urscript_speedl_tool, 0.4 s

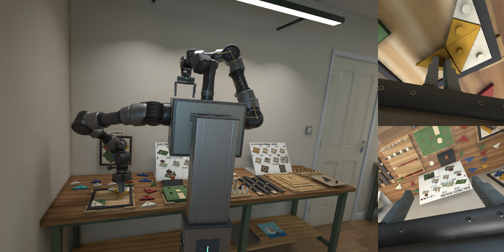R -31 -18 1299, 0 100 0, -98 0 -17, 110. L -369 589 1119, 0 100 0, 46 0 89, 10. Base. Camera 1434, 1 14 99, 100 -8 0

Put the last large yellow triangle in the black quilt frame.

speedl(in_tool([0.000, 0.000, 0.000, 0.00, 0.00, 0.00]), a=5) # right
rq_move(0) # right
speedl(in_tool([0.000, 0.003, 0.014, 0.00, 0.00, 0.00]), a=5) # left
rq_move(255) # left
set_base([0.000, 0.000, 0.000])
